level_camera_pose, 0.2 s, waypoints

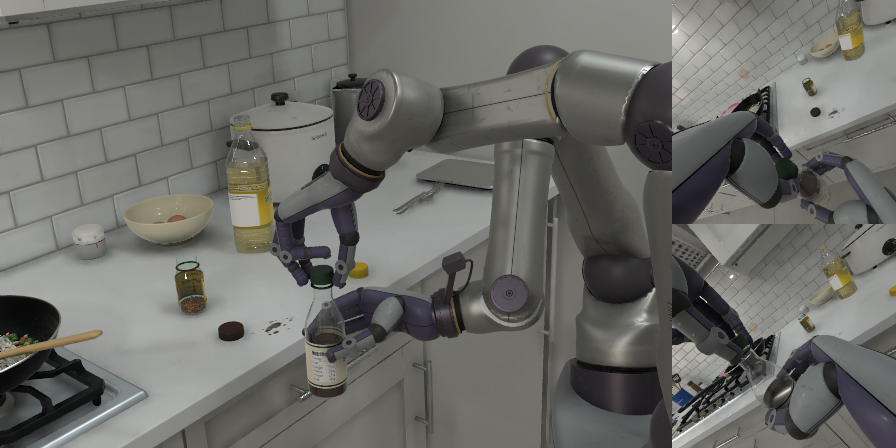R -49 497 886, -84 26 -47, -49 0 87, 43, tips 17 19 137, 25 77 138, 5 79 138, -14 78 134. L -45 400 887, 0 100 0, 90 0 -44, 29, tips 16 -28 137, 25 -74 138, 5 -74 138, -11 -30 88. Camera 1505, -2 35 94, 100 7 0
R488624471416526453451500587043t500500500i500500500m500500500r500500500 L489600472500600500590500456029t500500500i500500500m500500500r500500500

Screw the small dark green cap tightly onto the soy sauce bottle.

R488624471416526453451500587028t500535490i499482495m500489497r500495499 L489600472500600500590500456021t500496500i500505500m500505500
